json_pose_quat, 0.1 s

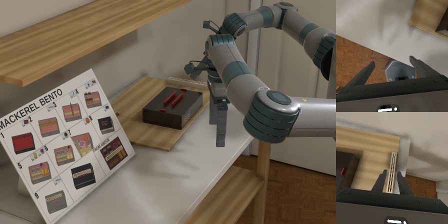R 509 -501 69, 50 -25 -83, -45 -89 0, 38. L 516 83 125, 0 0 -100, 0 -100 0, 128. Base. Camera 755 1481 880, -6 -90 -44, -100 7 0
{"right": {"position": [0.509, -0.501, 0.069], "rotation": [0.066, 0.931, -0.220, 0.285], "gripper": 0.038}, "left": {"position": [0.516, 0.083, 0.125], "rotation": [0.001, -1.000, 0.000, 0.001], "gripper": 0.128}, "base": [0.000, 0.000, 0.000]}

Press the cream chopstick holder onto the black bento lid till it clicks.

{"right": {"position": [0.523, -0.508, 0.052], "rotation": [0.071, 0.928, -0.223, 0.289]}, "left": {"position": [0.516, 0.083, 0.124], "rotation": [0.000, -1.000, 0.000, 0.000]}}
